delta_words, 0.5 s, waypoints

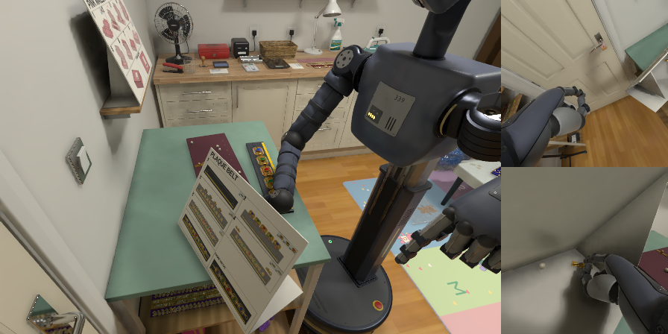R -48 713 517, -30 91 -30, -89 -16 42, 0, tips 33 78 94, 30 112 121, 5 41 64, -9 37 59, -22 37 54. L 275 305 206, 0 100 0, 93 0 37, 0, tips 33 -78 94, 28 -110 121, 5 -40 64, -10 -38 59, -22 -37 55. Base. Camera 718, 2 62 78, 100 -3 0

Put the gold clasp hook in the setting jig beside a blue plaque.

R right 1 down 2 away 1 tipaway 0t500500500i498496502m500500501r500500500l500500501 L left 1t500500500i500501500m500500500r500500500l500500501 B500500500
